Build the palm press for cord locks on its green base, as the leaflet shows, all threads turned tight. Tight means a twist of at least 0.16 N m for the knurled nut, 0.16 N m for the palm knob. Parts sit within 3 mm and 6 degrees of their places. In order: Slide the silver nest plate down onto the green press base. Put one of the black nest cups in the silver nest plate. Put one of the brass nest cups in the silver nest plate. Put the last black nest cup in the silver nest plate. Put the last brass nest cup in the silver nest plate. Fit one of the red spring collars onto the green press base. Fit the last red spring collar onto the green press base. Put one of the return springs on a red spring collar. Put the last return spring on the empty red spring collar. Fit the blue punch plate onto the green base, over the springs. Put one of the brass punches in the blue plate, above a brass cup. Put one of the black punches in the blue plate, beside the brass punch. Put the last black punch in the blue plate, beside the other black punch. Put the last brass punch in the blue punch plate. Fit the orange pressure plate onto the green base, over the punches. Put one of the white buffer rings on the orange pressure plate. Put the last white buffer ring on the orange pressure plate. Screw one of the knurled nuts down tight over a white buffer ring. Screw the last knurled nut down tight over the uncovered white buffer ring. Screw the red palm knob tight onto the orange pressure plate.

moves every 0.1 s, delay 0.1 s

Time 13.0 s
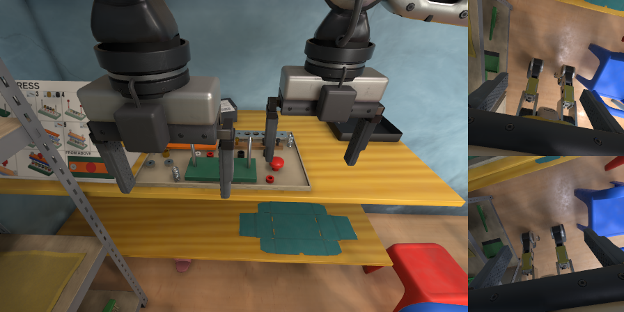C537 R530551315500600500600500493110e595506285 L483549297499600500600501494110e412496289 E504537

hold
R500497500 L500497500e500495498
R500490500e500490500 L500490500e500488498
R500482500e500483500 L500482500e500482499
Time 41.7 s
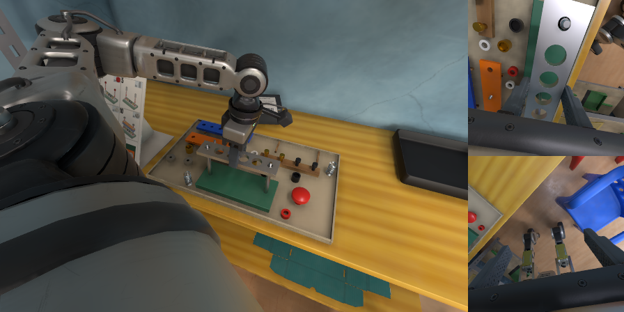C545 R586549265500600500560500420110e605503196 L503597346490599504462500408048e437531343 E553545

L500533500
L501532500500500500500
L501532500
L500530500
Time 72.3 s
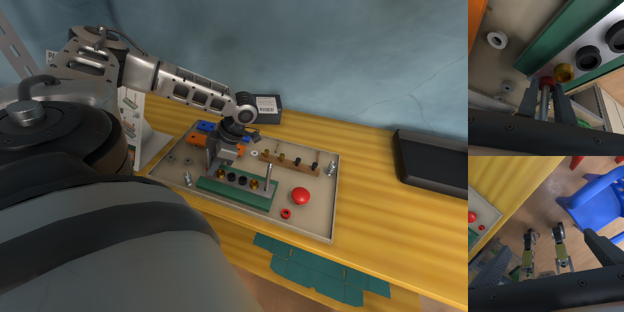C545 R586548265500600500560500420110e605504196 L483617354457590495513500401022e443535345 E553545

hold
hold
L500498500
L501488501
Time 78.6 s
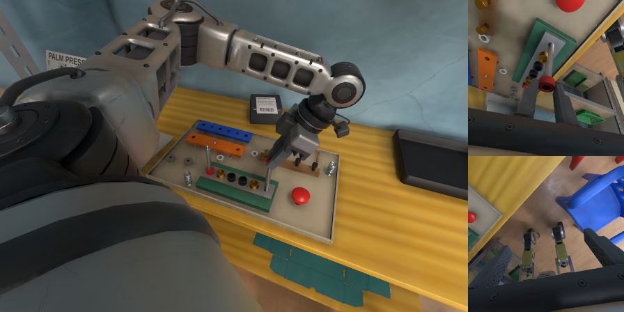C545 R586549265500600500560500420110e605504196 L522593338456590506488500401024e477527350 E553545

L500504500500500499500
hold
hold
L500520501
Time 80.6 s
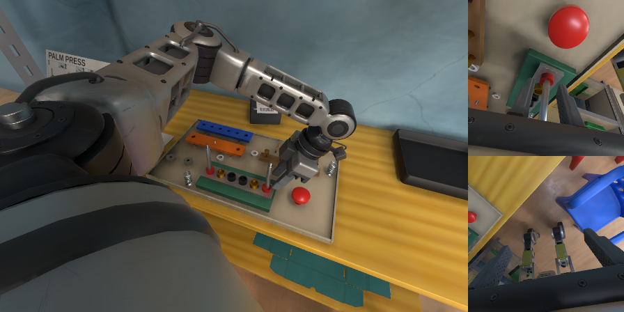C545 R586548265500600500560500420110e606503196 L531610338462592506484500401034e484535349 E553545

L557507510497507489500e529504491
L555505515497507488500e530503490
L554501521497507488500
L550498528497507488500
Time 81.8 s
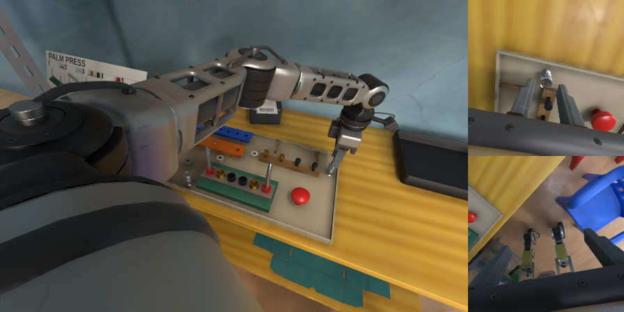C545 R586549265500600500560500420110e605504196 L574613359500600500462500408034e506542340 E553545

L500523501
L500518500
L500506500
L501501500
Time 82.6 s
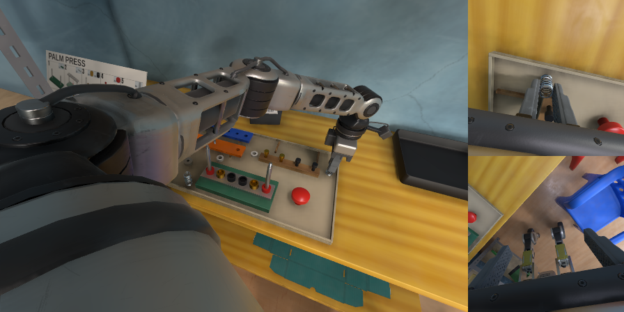C545 R586549265500600500560500420110e606504196 L574620359500600500462500407020e508545338 E553545

L500501500
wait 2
L498488499
L494475497e490482511
L484464494
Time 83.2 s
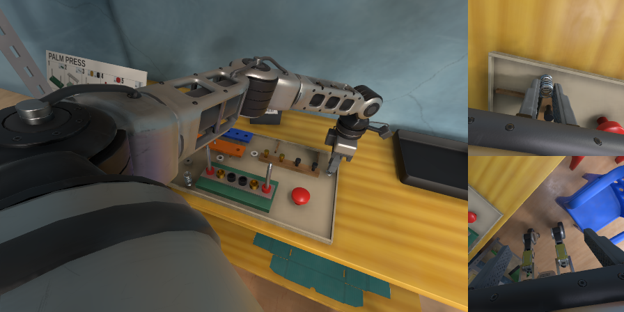C545 R586549265500600500560500420110e605504196 L574618359500600500462500407020e507545339 E553545

L473460489
L467460486
L463463485
L460467484
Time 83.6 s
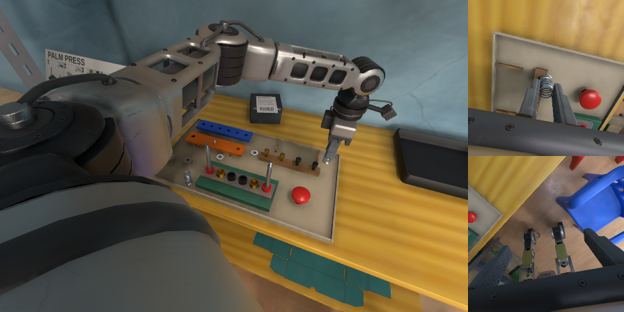C545 R586548265500600500560500420110e605503196 L564601355501600501462501407020e493533347 E553545

L457471483
L455474482e457487504
L454477482
L453480481
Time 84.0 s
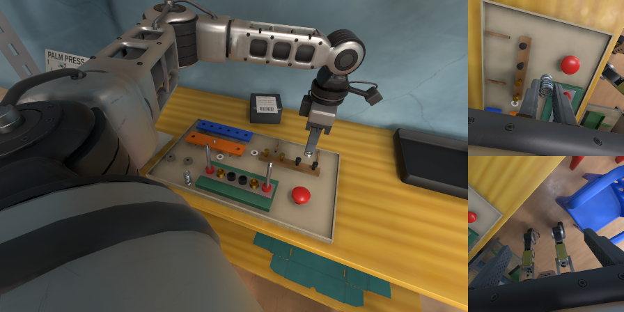C545 R586548265500600500560500420110e605503196 L546587347501600501462501407020e473527350 E553545

L454485482
L462495485
L472503489
L485504495
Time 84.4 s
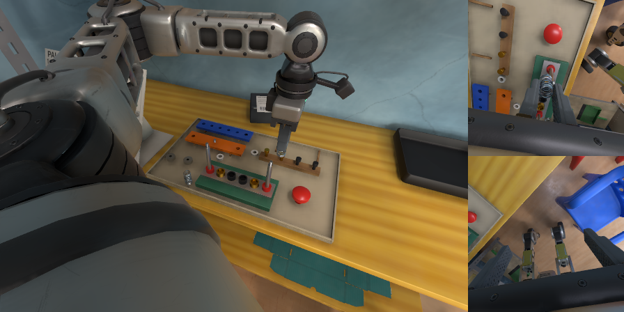C545 R586547265500600500560500420110e605503196 L527581340501600501462501407020e455526349 E553545

hold
L500500500
hold
L500501500
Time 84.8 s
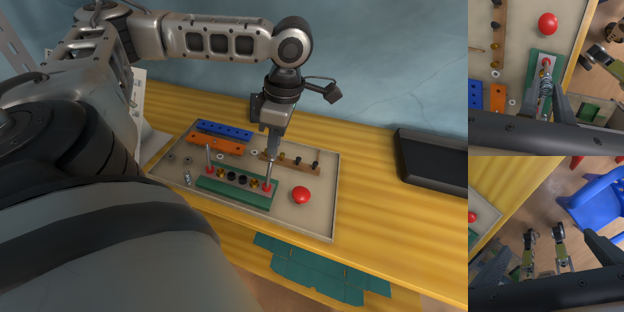C545 R586547265500600500560500420110e605503196 L523582338500600500462500407020e451527348 E553545

L501505500
L502509500499501500500
L501514500
L500518500500500500500
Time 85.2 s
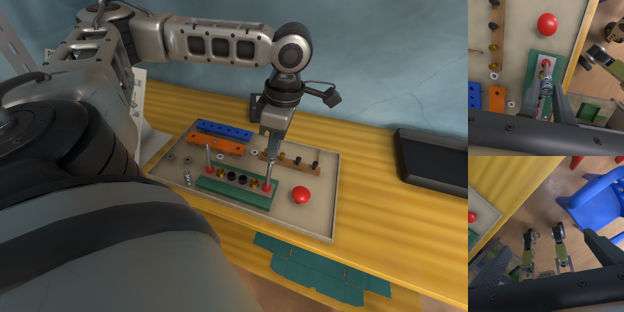C545 R586547265500600500560500420110e605503196 L523585338500600499461500408020e452528348 E553545

L500512500
hold
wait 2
L500500500
L500509500
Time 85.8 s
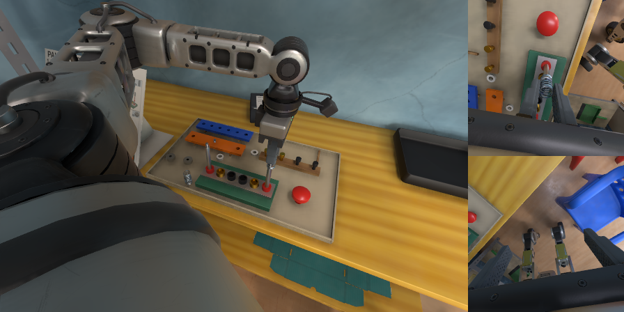C545 R586547265500600500560500420110e605503196 L523589338500600500462500408020e452529348 E553545

L500525500
L500537500
L500540500
L500532500500500500500
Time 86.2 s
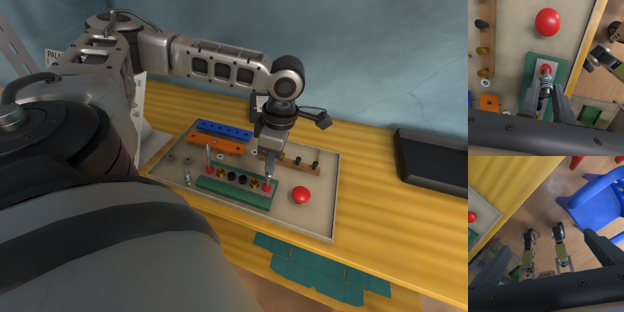C545 R586547265500600500560500420110e605503196 L523598338500600500462500408020e453532348 E553545

L500519500
L500509500
L500504500
L500503500500500500510
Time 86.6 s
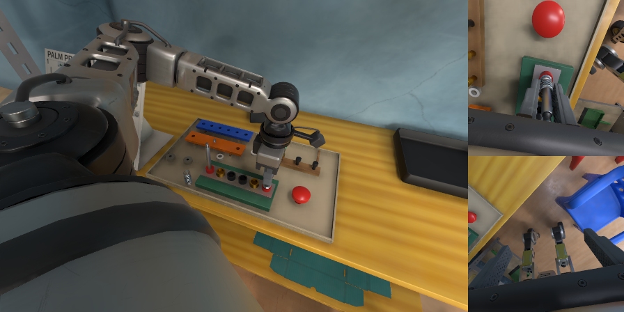C545 R586547265500600500560500420110e605503196 L523608338500600500462500408020e454535349 E553545

hold
hold
hold
L500492500
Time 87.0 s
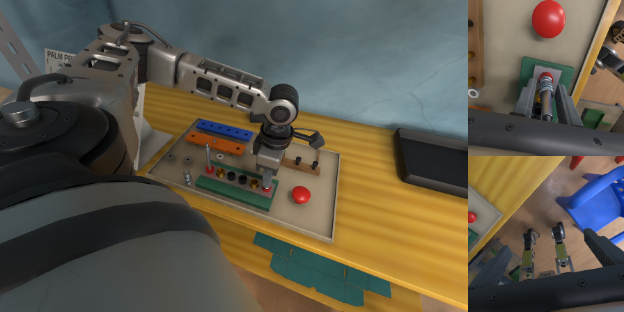C545 R586547265500600500560500420110e605503196 L523609338500600500462500408030e454535349 E553545

L500480500
L498467501500499500500e494488499
L495455502500497500500
L487452504500496500500
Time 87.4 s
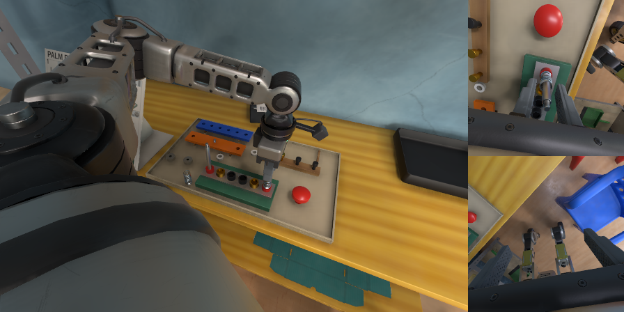C545 R586548265500600500560500420110e605503196 L523601338500600500462500407030e453533348 E553545

L476456507500496500500
L465466511500496500503
L455480512500495501500
L449494512500495501500
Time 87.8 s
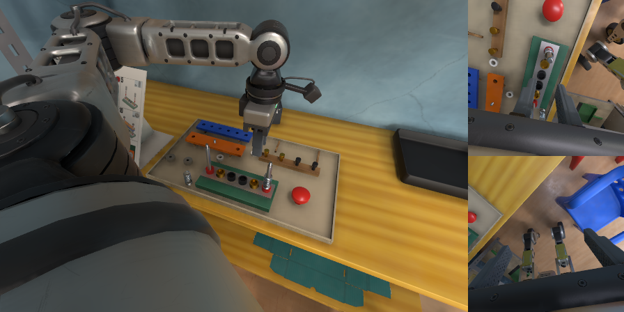C545 R586548265500600500560500420110e605503196 L513582341501600500468500405031e441529344 E553545

L447503512500496500500e452510468
L448509511500496500500e456512465
L449515510500496501500e462512464
L452522508500496501500
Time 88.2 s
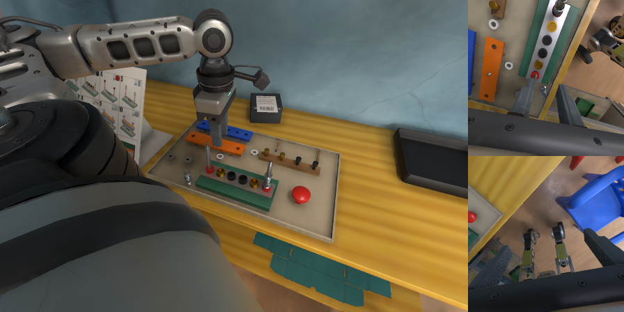C545 R586547265500600500560500420110e605503196 L490581346501600500475500403033e420532331 E553545

L457530506500496500500
L465539504500496500503
L476546503501495501500e491502485
L487545501501495501500
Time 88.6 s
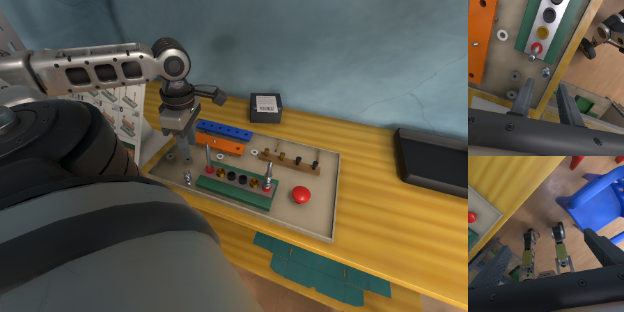C545 R586547265500600500560500420110e605503196 L472595349501600499480500402036e407534316 E553545

L495537500500496500500
L498524500500497500500
L500510500
hold
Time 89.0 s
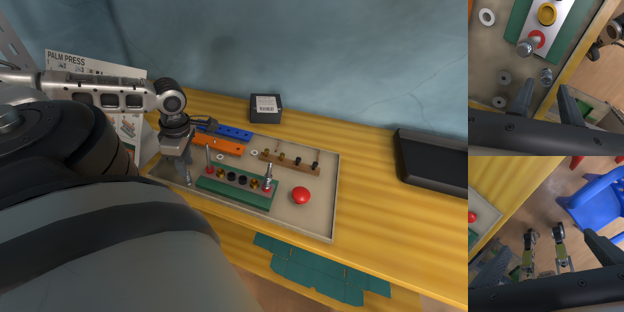C545 R586548265500600500560500420110e605503196 L468611349500600500487500401036e407535316 E553545

hold
L500499500
L500506500
L500518500
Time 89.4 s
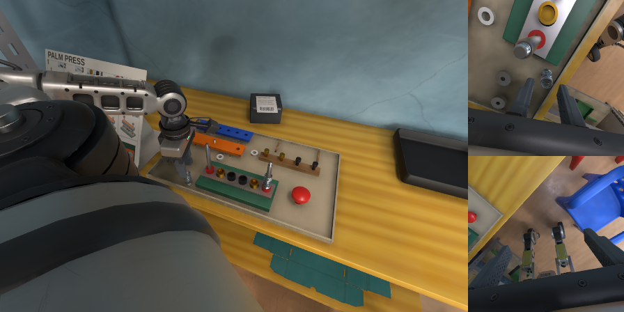C545 R586548265500600500560500420110e605503196 L468612349500600500487500401036e407535316 E553545

L500520500
L500512500
hold
hold
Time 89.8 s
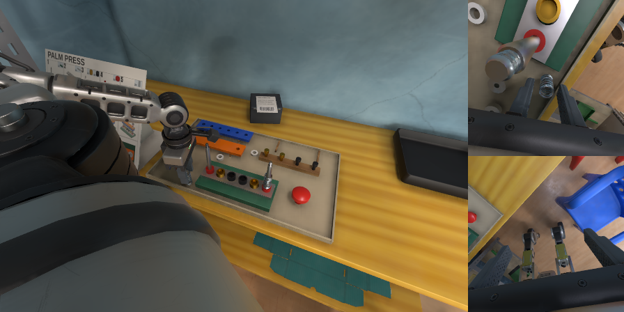C545 R586548265500600500560500420110e605503196 L468619349500600500487500401036e409534319 E553545

L500500500500500500475
hold
hold
hold
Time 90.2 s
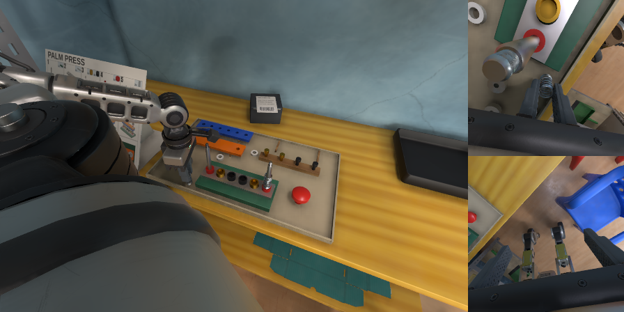C545 R586548265500600500560500420110e605503196 L468619349500600500487500401020e409534319 E553545

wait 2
L501488500e496502495
L501473500e493503490
L502460501500503500500e494503490
L505451503499507500500e497502495
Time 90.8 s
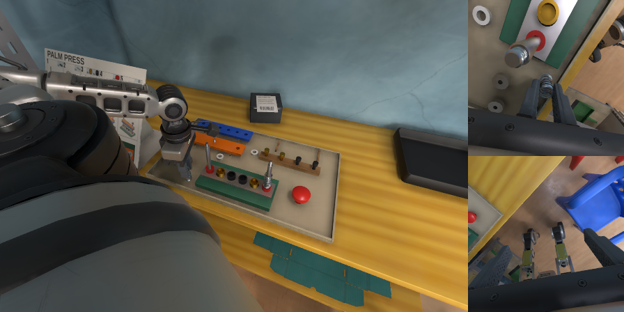C545 R586547265500600500560500420110e605503196 L468612349500600500487500401020e408534317 E553545

L509449506499509500500e502502503
L513450508500509500500e506501510
L521454510500509500500e516499522
L528461511500509501500
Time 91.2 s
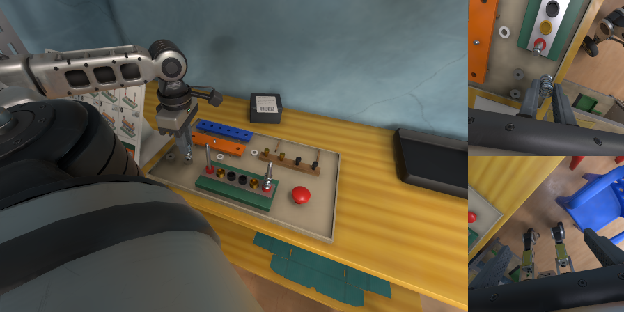C545 R586548265500600500560500420110e605503196 L472591352501600500475500403020e408535317 E553545

L528481507500508500500
L522501501500508500500
L512506499
hold
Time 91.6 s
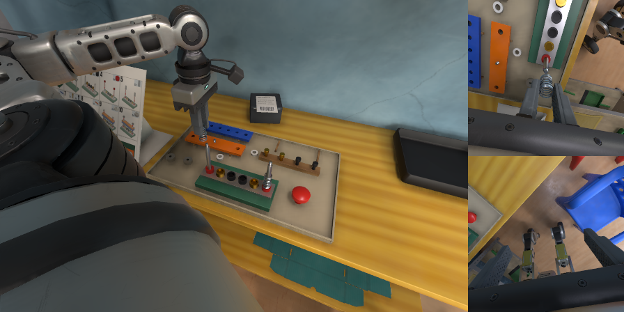C545 R586548265500600500560500420110e605503196 L482582354500600500463500407020e416534327 E553545

hold
hold
L500503500
L501507500
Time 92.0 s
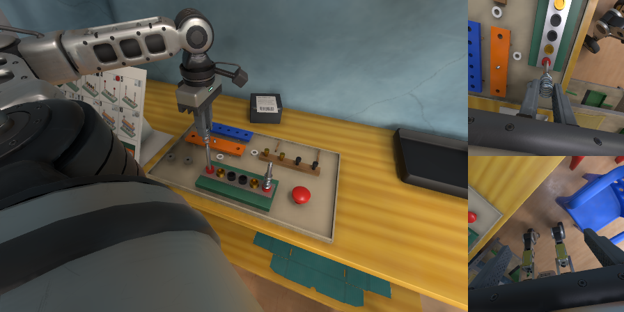C545 R586548265500600500560500420110e605503196 L484582354500600500462500407020e417533328 E553545

L501514500
L500517500
L500511500500500499500
L500504500
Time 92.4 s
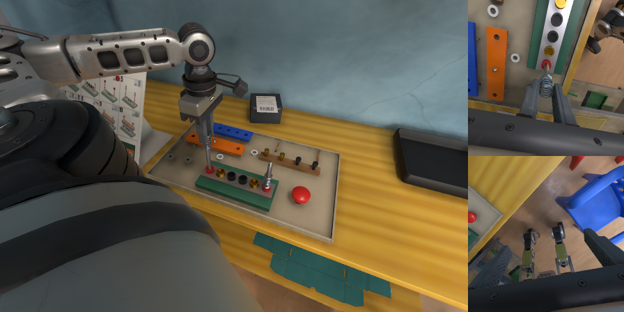C545 R586548265500600500560500420110e605503196 L484588354500600500462500407020e417533328 E553545

hold
hold
L500516500
L500533500
L500540500
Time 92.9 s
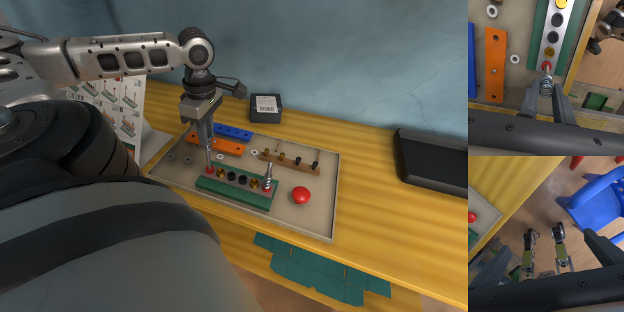C545 R586548265500600500560500420110e605503196 L484591354501600500462500407020e417533328 E553545

L500538500
L500526500
L500513500
L500505500
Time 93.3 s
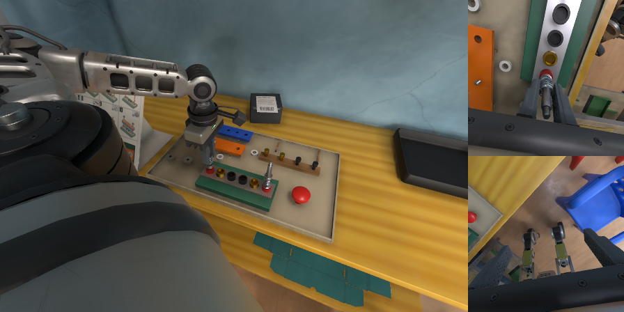C545 R586548265500600500560500420110e605503196 L484607354500600500462500407020e419532330 E553545

L500502500500500500510
hold
hold
hold
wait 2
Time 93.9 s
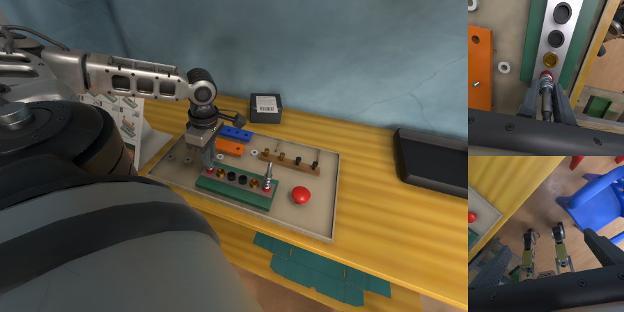C545 R586548265500600500560500420110e605503196 L484608354500600500462500407020e419532330 E553545

L500499500
L500487500
L499474500e494503493
L495461499e490505490
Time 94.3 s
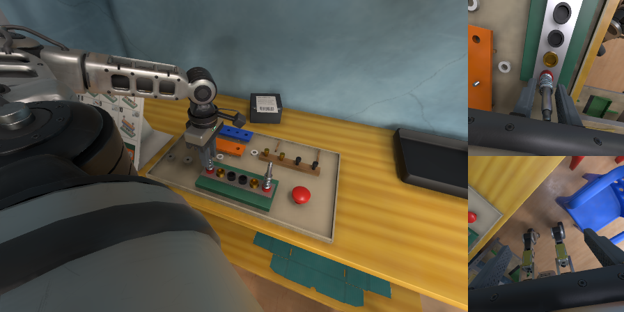C545 R586548265500600500560500420110e605503196 L484606354501600500462500407030e418532330 E553545

L493453501500500500506
L493455511
L497464523500500501506
L508485535
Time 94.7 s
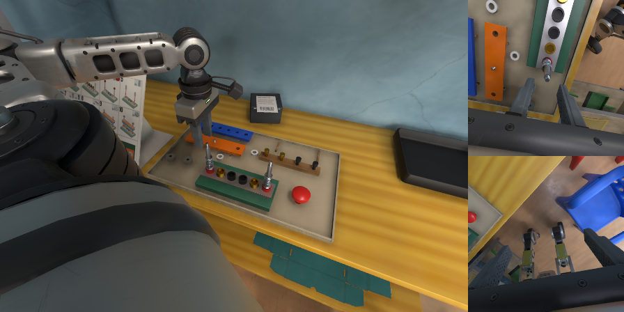C545 R586547265500600500560500420110e605503196 L481587356501600500462500407036e415533327 E553545

L518506544500500500505
L521517546
L520521546500500500505
L518524545
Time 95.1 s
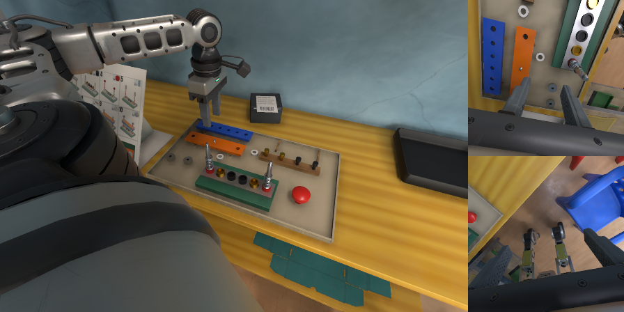C545 R586547265500600500560500420110e605503196 L487586374500600499462500407047e426531336 E553545

L516527545501500500505
L511529545
L505532544501500500505
L499537539e535506512
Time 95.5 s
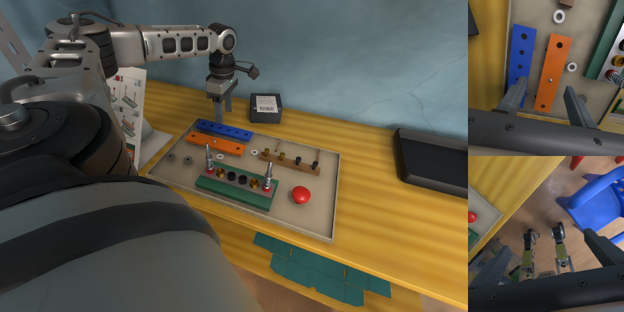C545 R586547265500600500560500420110e605503196 L494597393500600499462499407057e442532345 E553545

L494541532e533512509
L494537522e526514505
L495531510e516512502
L497518504e506509500
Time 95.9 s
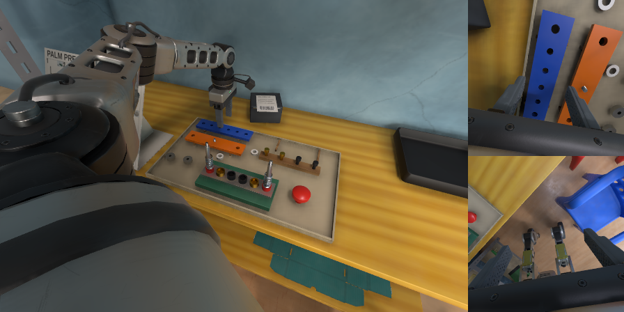C545 R586547265500600500560500420110e605503196 L493613407501600499462499407062e456536349 E553545

Le501504500
hold
hold
L500507500500500501500
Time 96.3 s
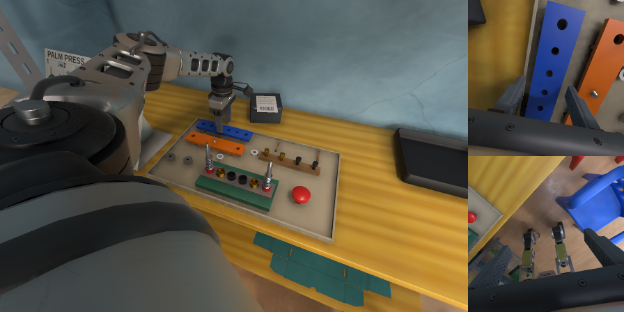C545 R586547265500600500560500420110e605503196 L492618408501600500462500407062e458539349 E553545

L501513500
L501511500
hold
L500501500
